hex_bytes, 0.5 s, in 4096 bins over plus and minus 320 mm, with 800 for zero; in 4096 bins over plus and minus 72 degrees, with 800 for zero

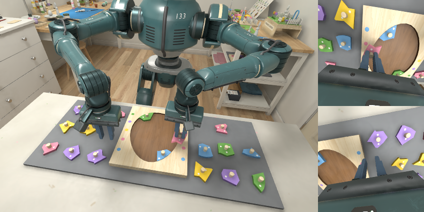R -161 449 367, -1 100 1, -100 -1 7, 24. L 90 444 377, 0 100 1, -97 0 25, 12. Base. Camera 529, 2 65 76, 100 -4 0

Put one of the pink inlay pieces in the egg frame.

9018B28898037FB955C718468988A27FF80A80BFEF800800800
